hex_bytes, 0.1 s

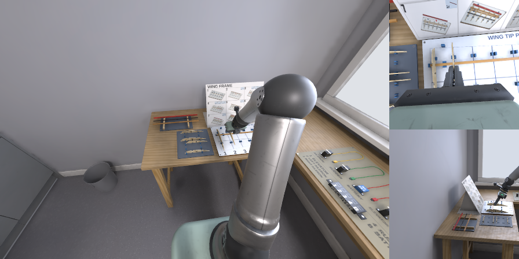R 229 584 600, -6 88 47, 99 0 13, 2. Base. Camera 1501, 0 69 72, 100 0 0

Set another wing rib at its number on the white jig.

7EE800822800800800FFF800800800
